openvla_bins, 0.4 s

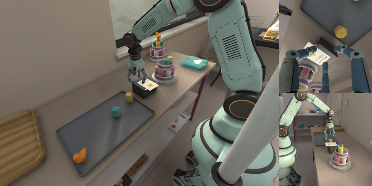R -8 -82 774, 9 71 70, -80 -37 48, 56, tips 0 -36 146, 31 18 146, -32 18 146. Base. Camera 595, -5 -77 -64

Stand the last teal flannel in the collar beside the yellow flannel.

83 176 102 139 169 167 100 128 128 128 128 128 128 128 128 128 128 128 128
